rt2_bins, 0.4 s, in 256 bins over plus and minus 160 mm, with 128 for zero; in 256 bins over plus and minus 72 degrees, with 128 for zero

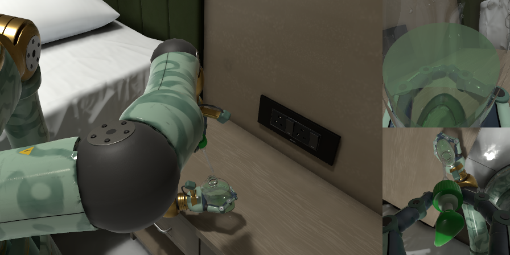R 410 151 273, 17 26 -95, -32 -89 -31, 19, tips 0 -14 95, 0 16 97. L 479 206 82, 98 6 18, 11 -96 -26, 0, tips 0 5 94, 0 -2 93. Camera 442 -363 685, -7 80 -60, 100 8 -1

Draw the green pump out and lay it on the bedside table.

0 135 131 110 126 100 155 243 128 128 128 128 128 128 148 163 132 120 134 129 255 128 128 128 128 128 128
